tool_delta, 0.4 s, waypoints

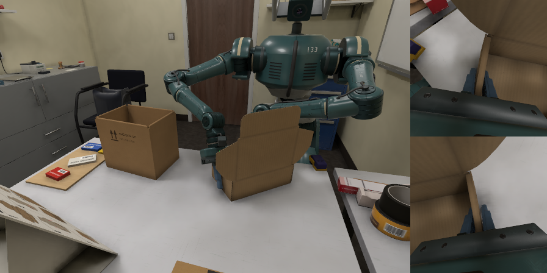R 49 453 586, 13 84 -52, -92 -9 -38, 15. L 254 454 671, 24 85 -46, -93 6 -37, 15. Base. Camera 478, -1 43 90, 100 2 0

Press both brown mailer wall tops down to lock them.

R488497518499500501500 L491502517503502500500 B500500500
